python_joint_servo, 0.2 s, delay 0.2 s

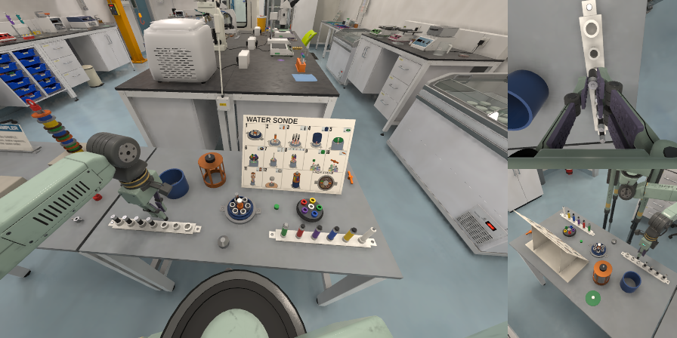R joints -90 100 82 120 78 92 84, 585 202 105, 0 0 -100, -91 42 0, 12. Torso joints 608. Base. Camera 235 -20 580, 68 -17 -71, -24 -97 0
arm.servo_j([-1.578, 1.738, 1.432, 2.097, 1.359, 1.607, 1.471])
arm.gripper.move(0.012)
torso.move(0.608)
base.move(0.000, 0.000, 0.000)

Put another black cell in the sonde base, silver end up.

arm.servo_j([-1.408, 1.763, 1.405, 2.197, 1.318, 1.589, 1.369])
arm.gripper.move(0.000)
